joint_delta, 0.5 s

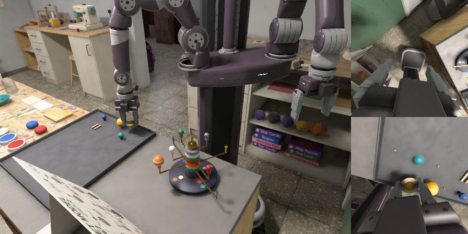R joints 90 24 54 95 0 6 -76, 60 -483 61, 0 0 -100, -25 -97 0, 45. L joints -12 15 26 107 0 31 12, 395 118 218, 0 0 -100, 0 -100 0, 94. Torso joints 763. Base. Camera 990 -377 621, -85 9 -51, 14 99 -6

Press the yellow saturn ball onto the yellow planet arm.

R341259459722493560691490 L499500500500500500501500
